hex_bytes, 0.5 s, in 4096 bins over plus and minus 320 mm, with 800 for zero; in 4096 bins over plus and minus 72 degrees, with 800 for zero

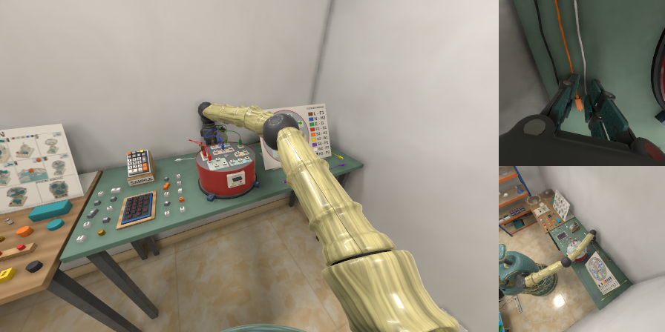R -215 471 858, 1 100 0, -7 0 -100, 21. Base. Head -18 34. Camera 496, 0 56 83, 100 0 0

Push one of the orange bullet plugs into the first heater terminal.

7FD7FD814800800800CFE800800800800800
